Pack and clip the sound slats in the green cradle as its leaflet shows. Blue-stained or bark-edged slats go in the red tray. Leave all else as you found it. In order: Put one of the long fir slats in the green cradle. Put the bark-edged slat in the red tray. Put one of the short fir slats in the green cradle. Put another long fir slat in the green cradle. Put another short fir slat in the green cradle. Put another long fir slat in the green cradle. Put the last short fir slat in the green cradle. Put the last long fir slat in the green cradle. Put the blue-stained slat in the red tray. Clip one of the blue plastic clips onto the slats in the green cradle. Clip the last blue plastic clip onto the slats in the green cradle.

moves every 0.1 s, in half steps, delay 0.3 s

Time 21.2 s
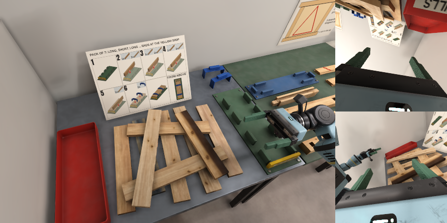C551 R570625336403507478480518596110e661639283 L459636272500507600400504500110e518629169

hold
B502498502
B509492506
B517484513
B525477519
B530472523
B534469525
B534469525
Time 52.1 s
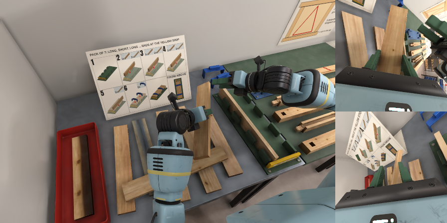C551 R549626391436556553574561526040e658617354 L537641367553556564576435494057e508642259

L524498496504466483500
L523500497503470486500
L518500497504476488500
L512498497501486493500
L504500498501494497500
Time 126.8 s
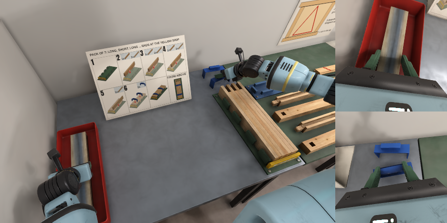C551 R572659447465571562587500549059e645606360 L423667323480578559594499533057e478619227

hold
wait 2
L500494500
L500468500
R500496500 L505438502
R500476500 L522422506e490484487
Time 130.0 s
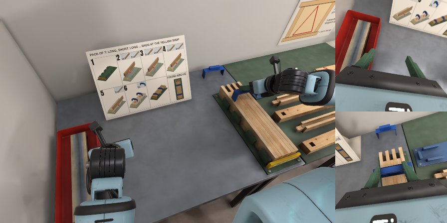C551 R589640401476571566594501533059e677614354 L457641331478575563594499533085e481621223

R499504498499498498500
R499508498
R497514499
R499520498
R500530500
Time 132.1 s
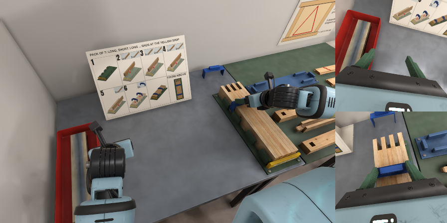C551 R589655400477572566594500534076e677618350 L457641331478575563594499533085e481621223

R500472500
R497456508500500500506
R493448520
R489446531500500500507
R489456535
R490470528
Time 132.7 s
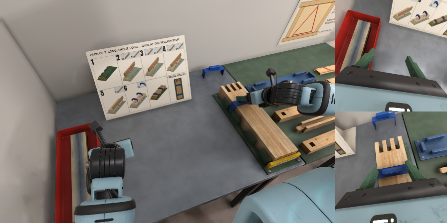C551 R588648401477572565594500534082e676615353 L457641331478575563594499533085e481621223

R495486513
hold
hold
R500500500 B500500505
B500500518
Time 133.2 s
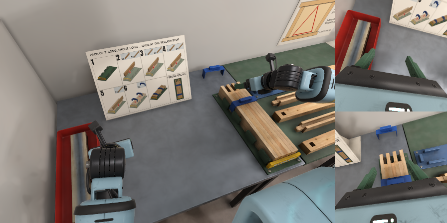C551 R586640407477572565594500534085e673612356 L457641332478575563594499533085e481621223

B500500537
B500500552
B500500559
B500500557
B500500548
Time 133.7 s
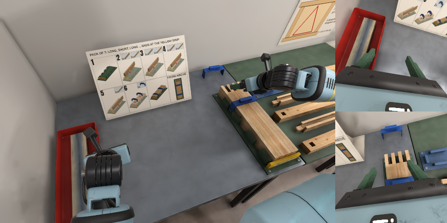C551 R575640405472572563591500541085e664612363 L452641321474575561592500540085e485621212

B500500532
hold
hold
R502502506 B500500500
R509504533500506500500
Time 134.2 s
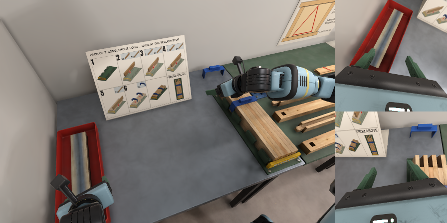C551 R551640399462572558583500556085e648612371 L444641295464575556584499555085e494621195

R516508563500510500500
R520510585500514500500
R525512596500516500500
R526512598503516501500
R526512598503516501497
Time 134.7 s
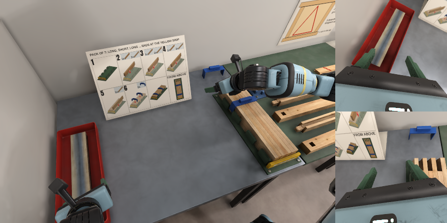C551 R554641408464572560586500551085e649610372 L444641295464575556584499555085e494621196

R526512598500516500500
R526512598500516500500
R525512596503516501500
R524512594503516501500
R522510588501514502500
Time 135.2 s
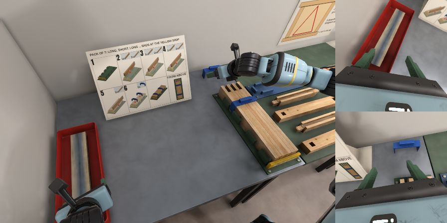C551 R561644435474572565593500538082e647607374 L444641295464575556583499555085e494621196

R521508576500512500500
R511506543
R504502514
hold
hold
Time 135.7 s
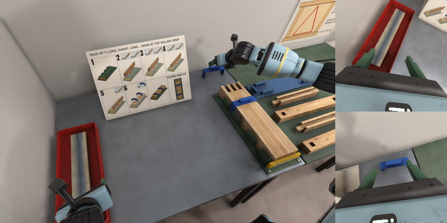C551 R567647457482571568597500525082e639603375 L444641295464575556583500555085e494621196

R495514513500502500497
R489532526500500500495
R486540528
R490540522
R495536513
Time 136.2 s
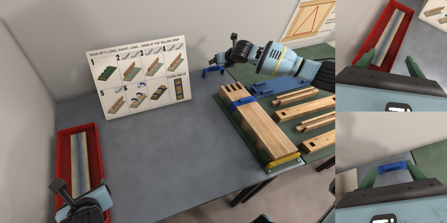C551 R566649460482571568597500525077e635603375 L444641295464575556583500555085e494621196

R500532504
R500518500
R500506500501500502497
hold
R502502499500500500460
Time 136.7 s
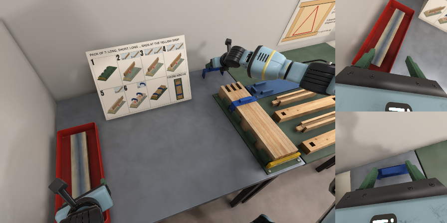C551 R565659464482571568597500525077e627603373 L444641295464575556583500555085e494621196

R500500500500500500460
R500500500500500500460
R500500500500500500490
R500500500500500500490
R500500500500500500490
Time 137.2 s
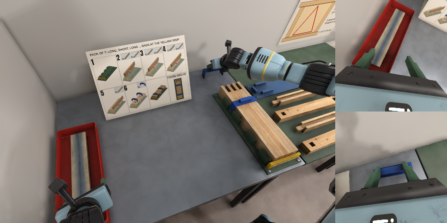C551 R565659464481571568597501525059e627603373 L444641295464575556584499555085e494621196

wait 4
R500496500
R500472500
R500442500
R501418502
R500412500
R500418500
R500432500
R500462500500502500500
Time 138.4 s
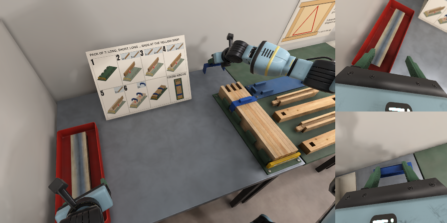C551 R565646464481570568597501525059e633599376 L444641295464575556584499555085e494621196

R500486500
hold
hold
B500500499
B498500491
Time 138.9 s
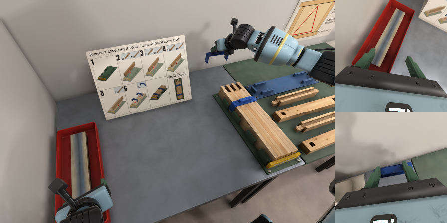C551 R565634464482571569597501525059e635596378 L444641295464575556584499555085e494621196

B493500477
B489500460
B485501447
R502498499 B482501437
B481501432
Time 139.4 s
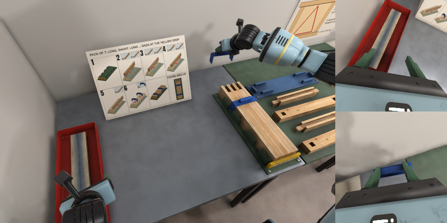C551 R579634464487571570598501518059e643596373 L448641303467575558587499550085e491621200

B481502431
B482502435
B484501443
B488500455
B492500470
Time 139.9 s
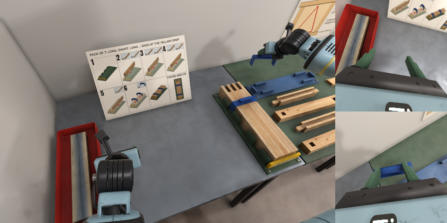C551 R633634454504570571600501494059e673596351 L467641329482575564596500527085e484621220

R499502503499500498500 B496500486
hold
hold
hold
hold
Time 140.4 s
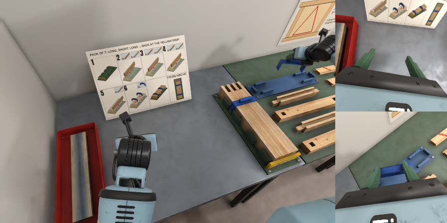C551 R654634446511571570599500485059e684596340 L476641339489575566598500517085e482621228

hold
hold
hold
R482500468500494500500
R466500434500490500500
R457502414500486500500
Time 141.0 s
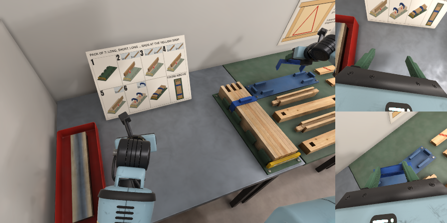C551 R653634447511571570599500485059e683596340 L476641339489575566598499518085e482621228

R455500408500484500500
R452502407498484501500
R452502407498484501500
R452502407498484501500
R452502405500484500500
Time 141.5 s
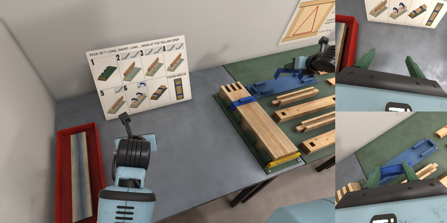C551 R642634425502570571600500497059e696603333 L476641339489575566598499517085e482621228

R452500405500484500500
R452502405497484499500
R452502407497486499500
R451502408500486500500
R450500406500484500500
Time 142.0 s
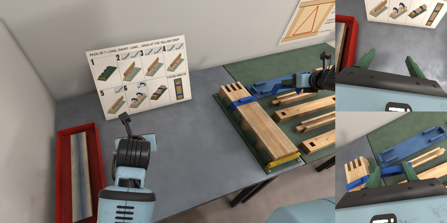C551 R630634400492571570599500512059e702607327 L476641339489575566598499517085e482621228

R452500405498484501500
R452500407498484501500
R452504407500484500500
R453506409500486500500
R457510414500490500500
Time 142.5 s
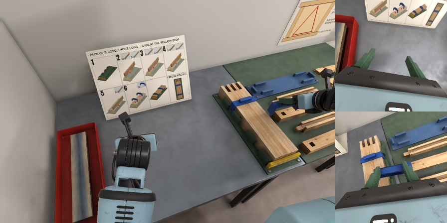C551 R617635375482571568597500526059e701612325 L476641339489575566598499518085e482621228

R463520427500494500500
R472526443
R483518466
hold
hold
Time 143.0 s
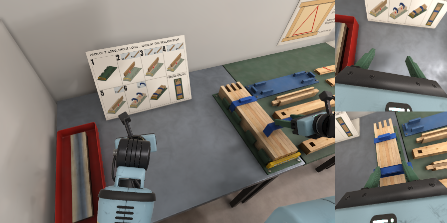C551 R606639354477571566594500533059e693619323 L476641339489575566598499518085e482621228

hold
hold
hold
R501500502
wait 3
R499508503497498499500
R497516503
R497520503
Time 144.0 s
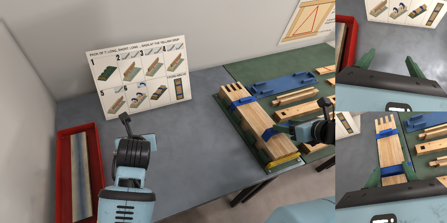C551 R606640353477571566594500533059e693619322 L476641339489575566598499518085e482621228

R497524499
R499530498
R502538499
R502542499
R502538499
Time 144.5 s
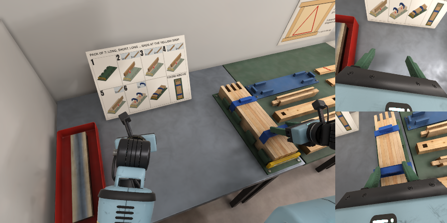C551 R605645353476572565594500534059e693621321 L476641339489575566598499518085e482621228

R500530500
R500520500
R500512500
hold
hold
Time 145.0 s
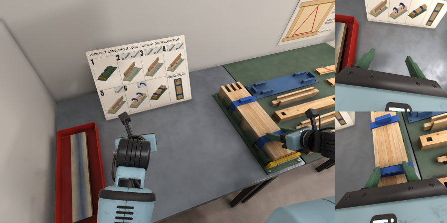C551 R605654353476572565594500534059e694623318 L476641339489575566598499518085e482621228

R500506500497500499517
hold
hold
hold
hold
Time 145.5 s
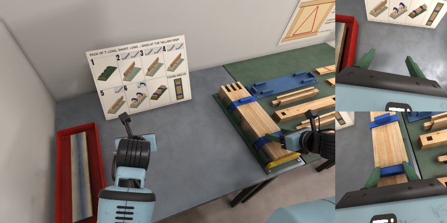C551 R605655353477572565594500533076e694623318 L476641339489575566598499518085e482621228

hold
R500494500
R501470502500500500503
R503444503500500500506
R516418506
R529404512500500500503
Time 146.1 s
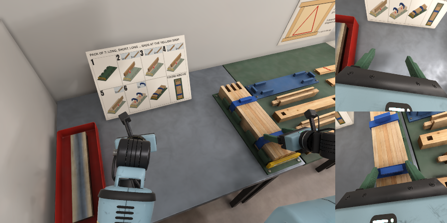C551 R605652353477572565594500534079e694623319 L476641339489575566598499518085e482621228

R531406513e515464524
R529422512e510470520
R516454506
R505484502
R501498502
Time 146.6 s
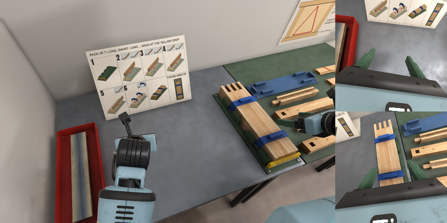C551 R611629356476572565594500534085e697614325 L476641339489575566598500518085e482621228

hold
hold
hold
hold
hold
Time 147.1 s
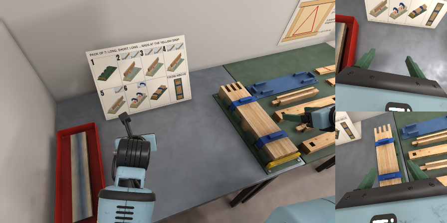C551 R612627356476572565594500534085e697613326 L476641339489575566598499518085e482621228

hold
hold
hold
hold
hold
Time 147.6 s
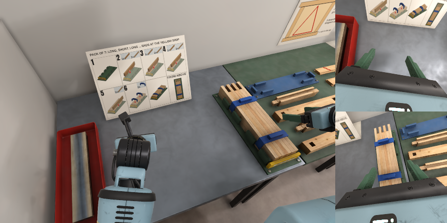C551 R612627356476572565594500534085e697613326 L476641339489575566598499518085e482621228

hold
hold
hold
hold
hold
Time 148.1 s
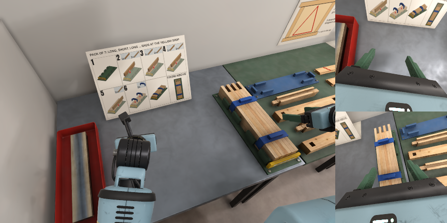C551 R612627356476572565594500534085e697613326 L476641339489575566598499518085e482621228

done
